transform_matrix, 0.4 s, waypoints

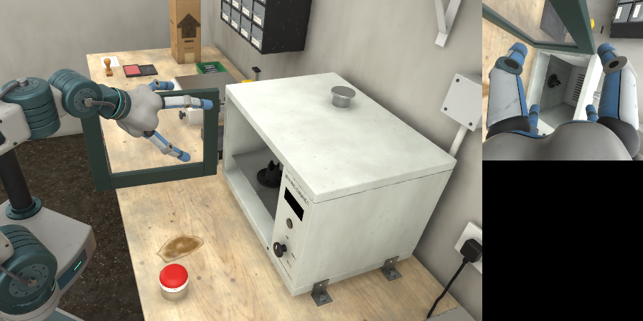R 340 320 1202, 27 80 -54, 79 14 60, 160, tips 0 -90 158, 89 0 158, 0 90 158, -90 0 158. Camera 752 -341 1657, -28 76 -59, 92 39 6
matrix: -0.551 0.789 0.270 0.340 0.587 0.137 0.798 0.320 0.592 0.599 -0.539 1.202; gripper: 0.160; thumb: 0.000 -0.090 0.158; index: 0.089 0.000 0.158; middle: 0.000 0.090 0.158; ring: -0.090 0.000 0.158

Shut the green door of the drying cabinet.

matrix: -0.671 0.739 0.065 0.256 0.436 0.322 0.840 0.317 0.600 0.592 -0.538 1.282; thumb: 0.000 -0.093 0.157; index: 0.094 0.000 0.157; middle: 0.000 0.093 0.158; ring: -0.094 0.000 0.157
